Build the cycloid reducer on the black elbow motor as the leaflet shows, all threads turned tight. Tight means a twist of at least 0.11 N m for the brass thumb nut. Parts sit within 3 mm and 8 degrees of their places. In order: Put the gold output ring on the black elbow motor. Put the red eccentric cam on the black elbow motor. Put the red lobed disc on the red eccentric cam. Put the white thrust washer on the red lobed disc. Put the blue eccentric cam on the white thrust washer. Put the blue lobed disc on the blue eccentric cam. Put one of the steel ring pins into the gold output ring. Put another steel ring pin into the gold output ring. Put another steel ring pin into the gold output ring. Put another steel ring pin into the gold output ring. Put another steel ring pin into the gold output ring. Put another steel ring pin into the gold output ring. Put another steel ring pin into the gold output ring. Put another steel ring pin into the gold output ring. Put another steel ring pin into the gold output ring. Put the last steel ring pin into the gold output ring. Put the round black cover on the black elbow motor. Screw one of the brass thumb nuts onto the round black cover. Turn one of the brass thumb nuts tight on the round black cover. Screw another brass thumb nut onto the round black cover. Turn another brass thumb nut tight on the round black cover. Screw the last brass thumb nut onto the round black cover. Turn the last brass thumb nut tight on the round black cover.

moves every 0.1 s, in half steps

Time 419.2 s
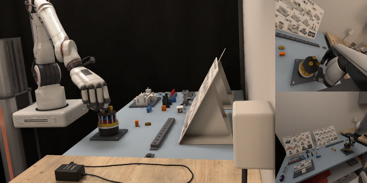C511 R453580564504600496568494427004t525548655i525585657m508562605r486558594l470556584e381459659

hold
R519498497m500500501
R537498496
R537498511
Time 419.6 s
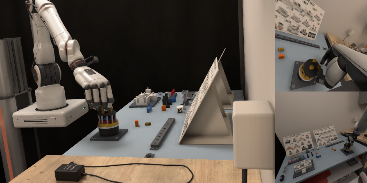C511 R457580563503600495569494427009t520543656i525585657m509562605r486558594l470556584e382459658

R526500531
R507504540t507507499
R485504535t508509498
R466500514
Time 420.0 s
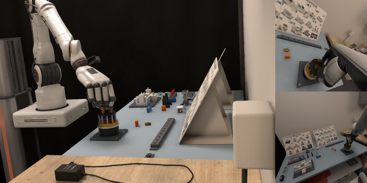C511 R457580570504600495568494427004t525549655i525587657m509562606r486558594l470556584e380459662

R462500492t502502499
R473502471t499499500
R490502463t498498500i500492497
R516498472i500493497
